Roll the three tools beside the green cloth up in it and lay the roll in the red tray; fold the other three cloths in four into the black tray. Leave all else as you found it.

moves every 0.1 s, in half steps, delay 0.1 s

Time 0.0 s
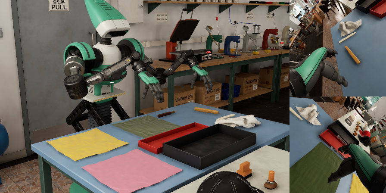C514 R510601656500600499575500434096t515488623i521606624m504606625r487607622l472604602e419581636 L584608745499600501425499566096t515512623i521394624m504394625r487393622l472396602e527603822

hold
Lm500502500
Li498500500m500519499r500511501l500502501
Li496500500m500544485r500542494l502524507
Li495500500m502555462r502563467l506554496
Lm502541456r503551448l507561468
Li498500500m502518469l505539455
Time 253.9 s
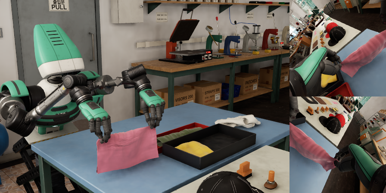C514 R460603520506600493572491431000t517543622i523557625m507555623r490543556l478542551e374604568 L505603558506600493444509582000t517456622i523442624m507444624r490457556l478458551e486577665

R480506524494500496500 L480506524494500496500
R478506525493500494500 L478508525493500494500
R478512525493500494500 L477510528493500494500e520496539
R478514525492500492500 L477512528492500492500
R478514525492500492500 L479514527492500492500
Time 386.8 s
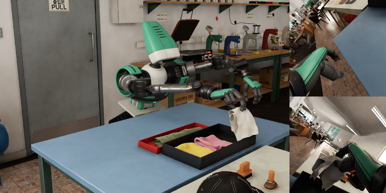C514 R599599588547569445546428448001t515543622i523559624m506558624r490543556l478542551e497592676 L651619708500600500444499583042t515482625i524425626m506424626r490460566l479461560e628578813

R496526506e487506495
R495522509e484510494
R490524513501500502500e479516492
R487520515
R486522517503500501500
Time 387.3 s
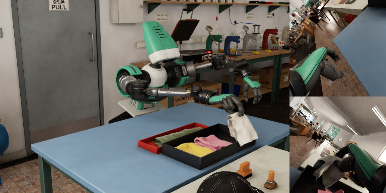C514 R597605590546570445546428448001t515543622i523559624m506558624r490543556l478542551e492595674 L651619708500600500444499583042t515482625i524425626m506424626r490460566l479461560e628578813

R486522517
R487522519503498501500
R486520517503498503500
R486518517504500505500
R484520518507500506500
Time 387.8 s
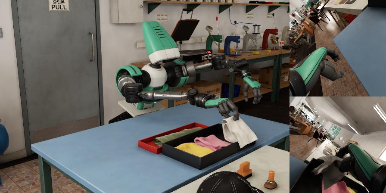C514 R593611595545572447548431446001t515543622i523559624m506558624r490543556l478542551e485598673 L651619708500600500444499583042t515482625i524425626m506424626r490460566l479461560e628578813

R484520518507500506500
R486518517507500506500
R488518516508500508500
R488516516508500508500
R487516515508500508500
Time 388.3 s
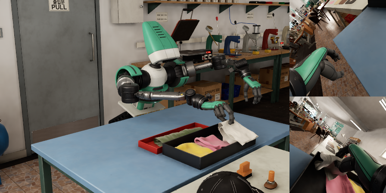C514 R590616599541578452551437442001t515543622i523559624m506558624r490543556l478542551e480597672 L651619708500600500444499583042t515482625i524425626m506424626r490460566l479461560e628578813

R487516515510500507500
R489514514510500509500
R490512513508500508500
R491510510508500508500
R493508510508500508500
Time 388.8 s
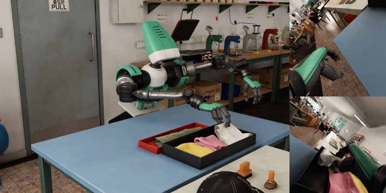C514 R587621603536583458555445437001t515543622i523559624m506558624r490543556l478542551e478596672 L651619708500600500444499583042t515482624i524425626m506424626r490460566l479461560e628578813

R494506507507500506500
R494506507506498504500
R495504504503500503500
R497500503503500503500e500490500
Re501490502
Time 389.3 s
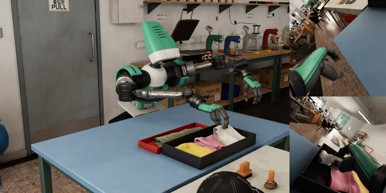C514 R585622604533587462557450435001t515543622i523559624m506558624r490543556l478542551e478595672 L651619708500600500444499583042t515482625i524425626m506424626r490460566l479461560e628578813

hold
hold
hold
hold
hold
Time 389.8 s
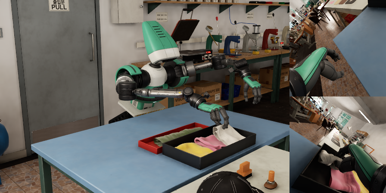C514 R585622604532587463557451435001t515543622i523559624m506558624r490543556l478542551e478594672 L651619708500600501444499583042t515482625i524425626m506424626r490460566l479461560e628578813

hold
R499500503
R497504503501500502500
R495506504503500503500
R493506505504500505500
R494506507507500506500
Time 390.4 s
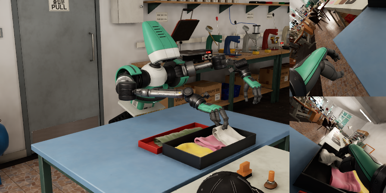C514 R584623605531588464558453434001t515543622i523559624m506558624r490543556l478542551e477594672 L651619708500600500444499583042t515482625i524425626m506424626r490460566l479461560e628578813

R494508507507500506500
R495508504506500504500
R493506505506500504500
R493506505507500506500
R494506507507500506500
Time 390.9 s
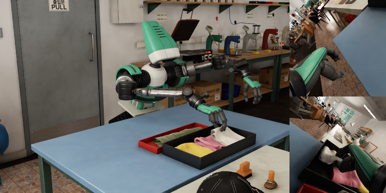C514 R583626606527591469560459431001t515543622i523559624m506558624r490543556l478542551e477594672 L651619708500600500444499583042t515482625i524425626m506424626r490460566l479461560e628578813

R496506506505500507500
R496506506505500507500
R494506507508500508500
R493506505508500508500
R493504505508500508500
